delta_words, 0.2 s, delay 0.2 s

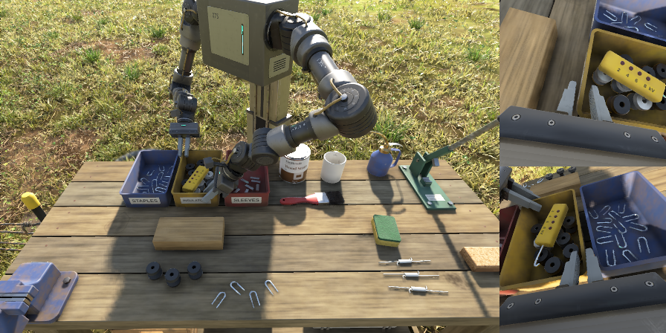R -256 640 841, 0 57 -82, -100 0 0, 13. L -142 651 631, -64 77 0, -1 0 100, 24. Camera 711, 0 64 77, 100 0 0

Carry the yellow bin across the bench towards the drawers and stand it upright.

R right 0 tipaway 0 close 13 L right 0 close 24
